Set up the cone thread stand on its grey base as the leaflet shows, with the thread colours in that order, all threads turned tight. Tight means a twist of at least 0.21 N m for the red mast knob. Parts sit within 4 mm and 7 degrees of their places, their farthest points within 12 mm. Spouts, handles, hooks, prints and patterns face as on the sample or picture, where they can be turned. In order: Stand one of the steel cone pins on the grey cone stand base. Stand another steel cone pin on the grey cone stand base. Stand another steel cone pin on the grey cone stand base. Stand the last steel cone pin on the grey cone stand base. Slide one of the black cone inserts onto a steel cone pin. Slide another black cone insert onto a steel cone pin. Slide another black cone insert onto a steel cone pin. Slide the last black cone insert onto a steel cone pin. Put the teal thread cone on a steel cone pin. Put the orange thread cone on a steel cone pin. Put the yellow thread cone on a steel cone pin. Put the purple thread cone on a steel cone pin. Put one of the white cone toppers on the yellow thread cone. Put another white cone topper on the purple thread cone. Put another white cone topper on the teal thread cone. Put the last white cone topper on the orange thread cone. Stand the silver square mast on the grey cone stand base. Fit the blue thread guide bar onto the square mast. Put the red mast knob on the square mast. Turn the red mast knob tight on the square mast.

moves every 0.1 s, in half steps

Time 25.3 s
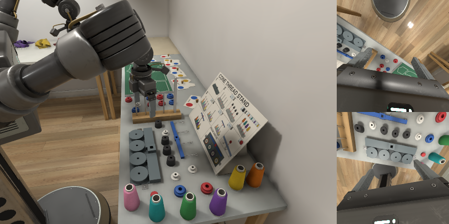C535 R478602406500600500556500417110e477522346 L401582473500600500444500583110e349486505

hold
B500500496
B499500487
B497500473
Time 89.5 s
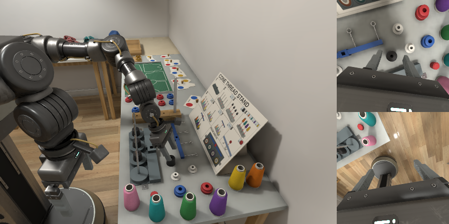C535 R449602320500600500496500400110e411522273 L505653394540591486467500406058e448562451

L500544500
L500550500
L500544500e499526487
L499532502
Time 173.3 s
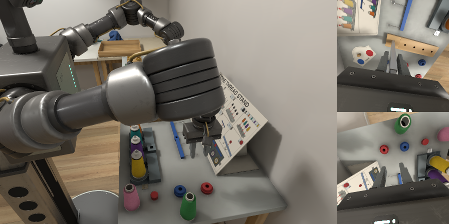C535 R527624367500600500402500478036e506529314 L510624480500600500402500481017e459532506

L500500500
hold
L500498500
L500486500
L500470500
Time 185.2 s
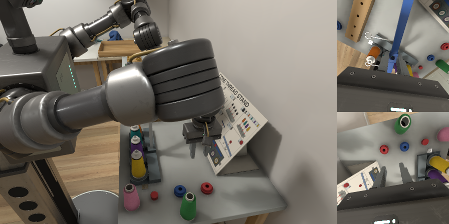C535 R527624367500600500402500478036e506529314 L490615428501600500554500416021e467525482

L476474493499460502500
L478472490500460500500
L476474489502460501500e485466490
L476474486502460501500e483462486
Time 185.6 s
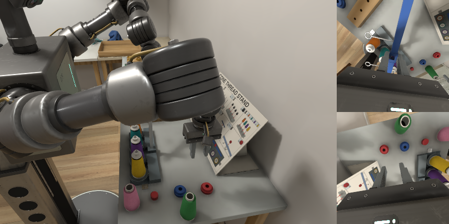C535 R527624367500600500402500478036e506529314 L485610427500600500576500435021e465521482

L477472484500460500500e485470490
L478474483500462500500
L481476482500460500500
L483478479500460500500
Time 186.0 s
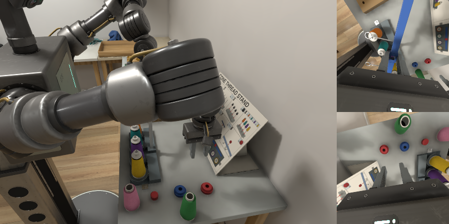C535 R527624367500600500402500478036e506529314 L481604423500600500591500458021e463516480

L485478476500460500500
L490480472500460500500
L495484468500460500500
L502490465499462502500
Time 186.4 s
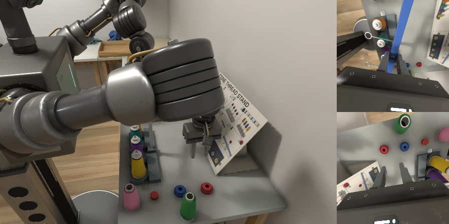C535 R527624367500600500402500478036e506529314 L479601417500600500599500485021e463515475

L509494465500460500500e500488464
L512498467500462500500e495480461
L515498471500464500500e497486464
L513500477500472500500e502500475
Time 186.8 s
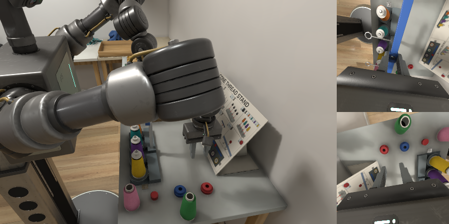C535 R527624367500600500402500478036e506529314 L482600410500600500599500511021e463513468

L511502483500478500500e504506483
hold
L502500497498496499500
L500498500
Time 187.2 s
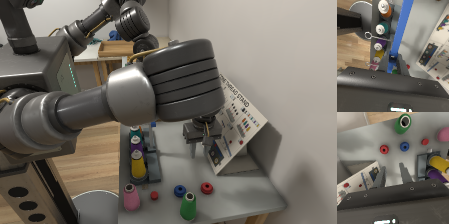C535 R527624367500600500402500478036e506529314 L483601409500600500598500518021e464513466

hold
hold
L500506500
L499510502
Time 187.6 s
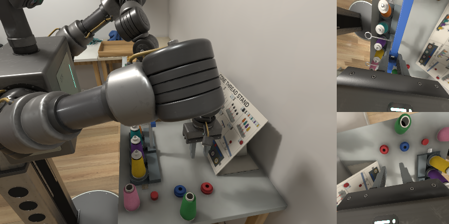C535 R527624367500600500402500478036e506529314 L483601409500600500598500518021e464514466

L499516502
L499518502
L500522500
L498524499
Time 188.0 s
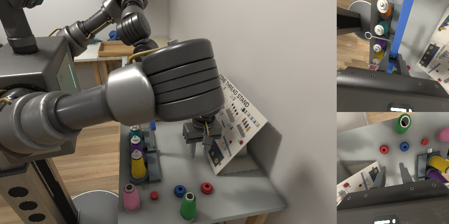C535 R527624367500600500402500478036e506529314 L483605409500600500598500518021e465516466

L498526499
L500524500
L500516500
hold
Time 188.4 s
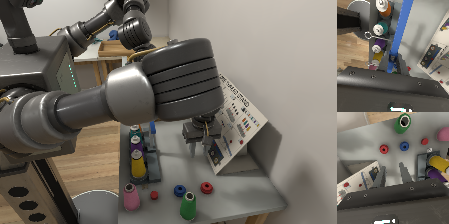C535 R527624367500600500402500478036e506529314 L483608409500600500598500518022e467519466

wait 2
L500504500
L500502500502500501517
hold
L500500500
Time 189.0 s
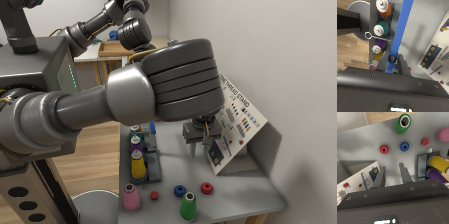C535 R527624367500600500402500478036e506529314 L483609409500600500598500518034e467519465

hold
R500496500500498500510 L499496502
R500484500500494500500 L499480502
R498468499500486500500 L499462504
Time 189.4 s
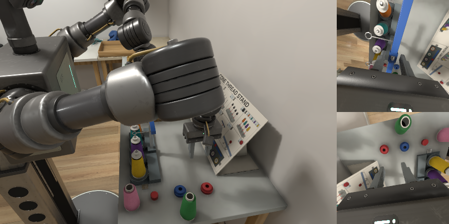C535 R527623367500600500403500476046e506528314 L483607409500600500598500518038e466518466

R496448495500476500500 L498452525
R489434488500470500500 L494456552
R482434473500466500500 L490470583e470476581
R471448461500464500500 L489486606e466484597
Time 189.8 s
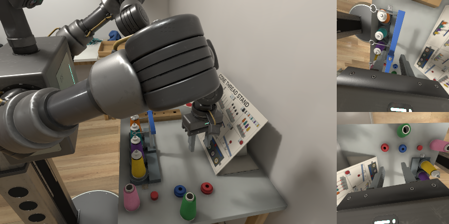C535 R525611364500600500409500458046e501521310 L482599418500600500598500518038e461512475

R460482449500464500500 L487500616e465498606
R453516449500462500500 L488506615e463506605
R451542455499462502500 L489512613e462512600
R450556464499462502500 L489516616500500500500e456516598
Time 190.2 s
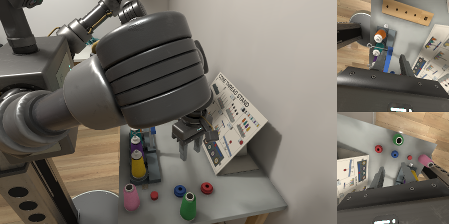C535 R517612354500600500423500436046e497520299 L479600441500600500598500518038e454513496

R451564476500464500500 L488520615e454520594
R451566486500464500500e516544484 L488522615e449520586
R452568492500464500500e523556491 L488524610e445508571
R453570498500464500500 L490526601e447508561
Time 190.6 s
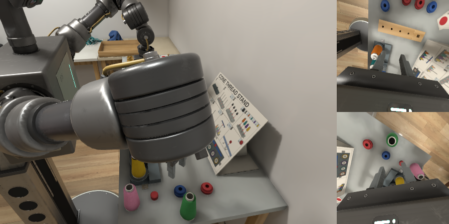C535 R507625351500600500442500418046e500529296 L477604465500600499598500518038e443517514

R454570500500464500500 L491524578e460514548
R455570506500462500500 L495522554e477518535
R454570510500462500500 L497514529
R456570511500462500500 L501506510
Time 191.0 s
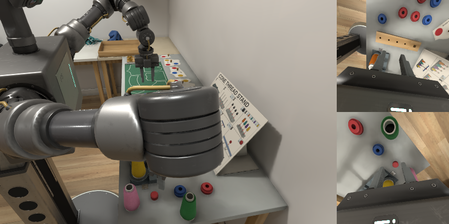C535 R498639351501600500466500406046e506539300 L475609477500600500598500518038e437519521

R458568513500464500500
R462562513500468500500
R472550513500474500500
R481536511500482500500
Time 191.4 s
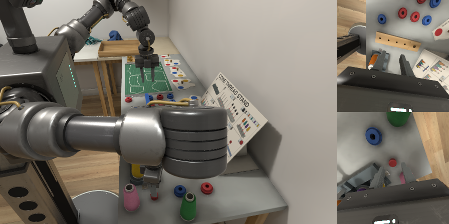C535 R490652354500600500488500401046e511550307 L475609477500600500598500518038e437519521

R489520505500490500500
hold
hold
hold
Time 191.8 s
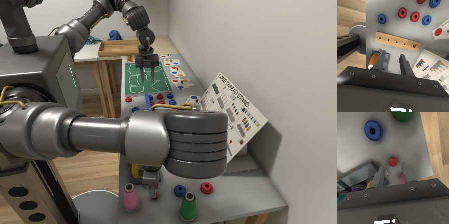C535 R489655355500600500492500400046e512553309 L475609477500600500598500518038e437519521

hold
R502522501
R500544500e504558491
R498554499 L500500500
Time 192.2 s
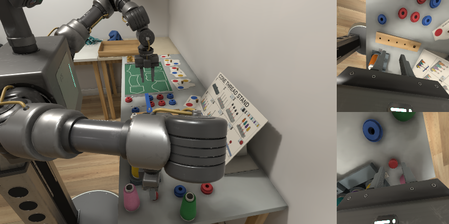C535 R489659355500600500492500400046e512557309 L475609477500600500598500518038e437520521

R501546498
R500526500
hold
hold
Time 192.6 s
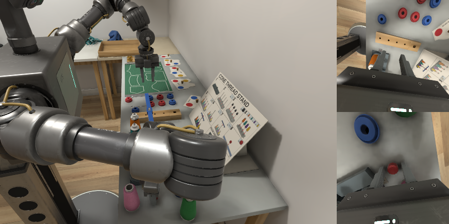C535 R489665355500600500492500400046e512564308 L475609477500600500598500518038e437520521

R500500500500500500460
R501500498500500500460
R501500498500500500460
R500500500500500500470
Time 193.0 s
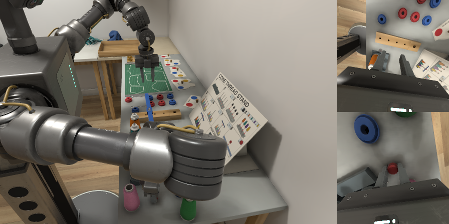C535 R489665354500600500492500400027e512564308 L475609477500600500598500518038e437520521

R499496502
R499480502
R500458500
R500428500
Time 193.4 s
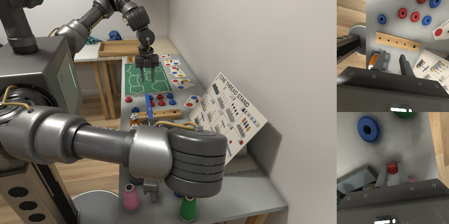C535 R489661355500600500492500400027e512561308 L475609477500600500598500518038e437520521

R501404503
R503392507e484400492
R506386509e475394490
R507386514e471398490
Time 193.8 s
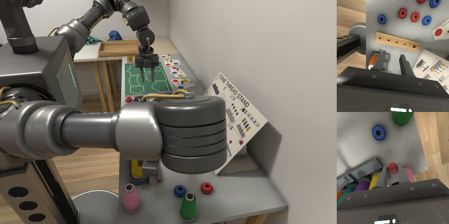C535 R490640356501600500492500400027e509542306 L475609477500600500598500518038e437519521

R509386518499502502500e465404491
R514388526499510502500e463410497
R516390533500520500500e462416503
R519394544500528500500e466422515
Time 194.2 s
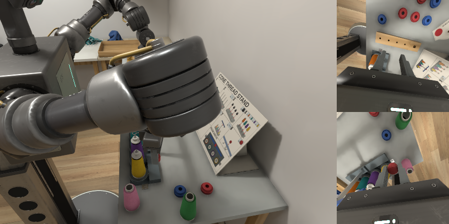C535 R492617360500600500485500401027e501524305 L475609477500600500598500518038e437520521

R517400553500534500500e469430528
R517408567500536500500e476438546
R517420579500536500500e480448561
R510436593500538500500e487458580
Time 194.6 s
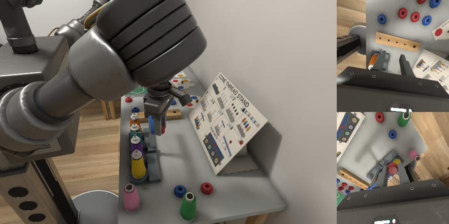C535 R495598373500600500462500407027e496511314 L475609477500600500598500518038e437519521

R498454603500538500500e493470592
R482478609500536500500e498482603
R468502609502536501500
R456522598503536499500
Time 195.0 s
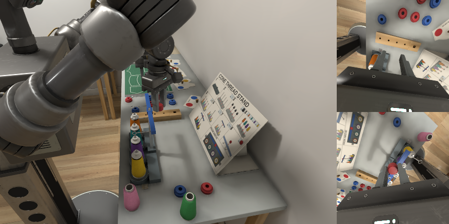C535 R492593395500600499439499421027e495507334 L475609477500600500598500518038e437520521

R452530586501532498500
R458532563500526500500
R468530541502520501500
R482520519
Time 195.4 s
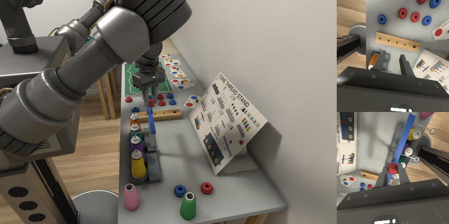C535 R484599408500600499425500434027e496510350 L475609477500600500598500518038e437520521

hold
R499500497500500500500
hold
hold
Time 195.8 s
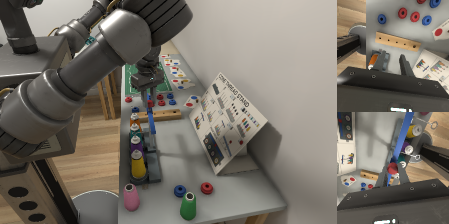C535 R483600409500600500424500435027e496511351 L475609477500600500598500518038e437520521

R500504500
R500510500
R500514500
R500516500
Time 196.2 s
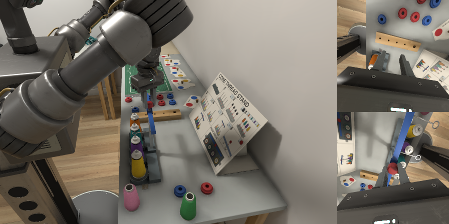C535 R483602409500600500424500435027e496512351 L475609477500600500598500518038e437520521

R500514500
R500510500
hold
hold
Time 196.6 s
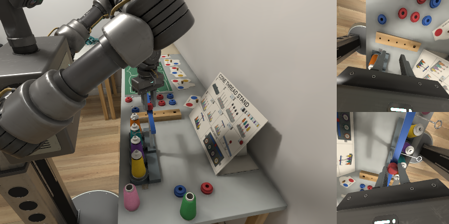C535 R483603409500600500424500435027e497513352 L475609477500600500598500518038e437520521

R500502500500546500500
R500502500500590500500e504506501
R500502500500614500500
R500504500501618498500
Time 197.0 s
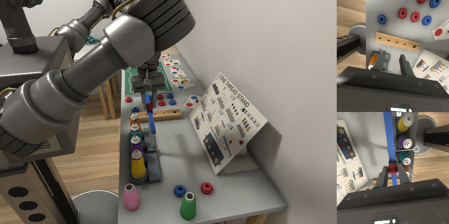C535 R483603409500600500402500478027e498514352 L475609477500600500598500518038e437519521

R500504500501618498500
R500504500500618500500e507512500
R501504498500616500500e500502500
R501504498500618500500e493488500
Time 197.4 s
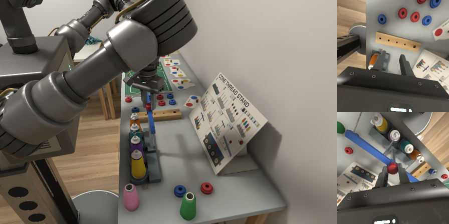C535 R483603409500600500417500556027e499516352 L475609477500600500598500518038e437520521

R500504500500618500500
R500504500500618500500
R500504500500616500500
R503504499500618500500e504510501
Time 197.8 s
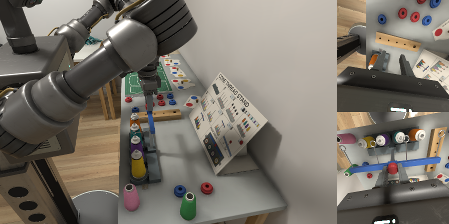C535 R482604409500600500483500599027e499516352 L475609477500600500598500518038e437519521

R502504501500618500500e494494501
R500504500500618500500e492488502
R500504500498618499500
R500504500500616500500
